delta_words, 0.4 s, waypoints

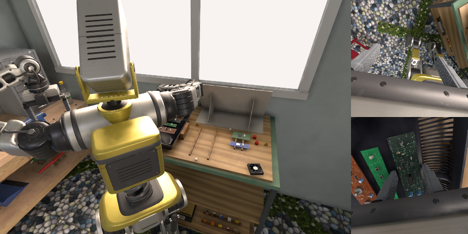R -110 726 1082, 0 100 0, 35 0 94, 49. L -510 398 634, 0 100 0, 91 0 41, 110. Base. Camera 768, -3 56 83, 100 5 0

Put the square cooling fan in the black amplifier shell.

R right 15 up 54 near 15 cw 2 open 29 L right 0 tipaway 0 B500500500
